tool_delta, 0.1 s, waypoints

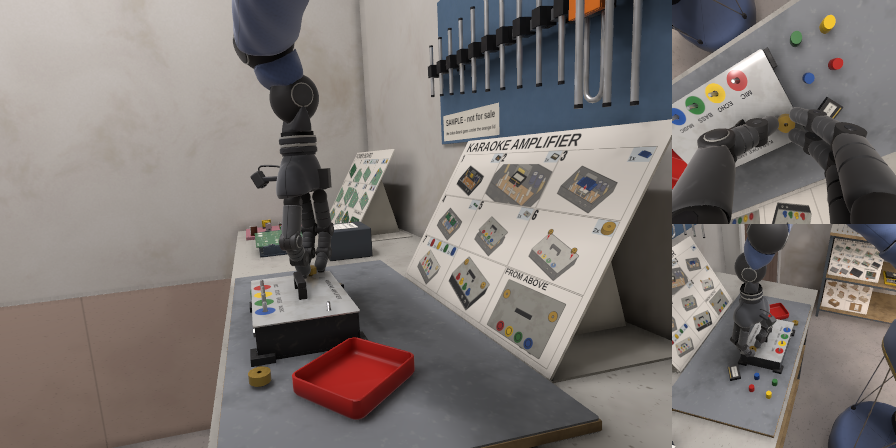R -59 167 671, 0 100 0, 34 0 94, 12, tips 0 -18 176, 15 16 178, -15 17 178. Base. Camera 252, -1 16 99, 100 7 0

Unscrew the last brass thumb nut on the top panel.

R498500500500499433488t500507498i500494498m500495498 B500500500
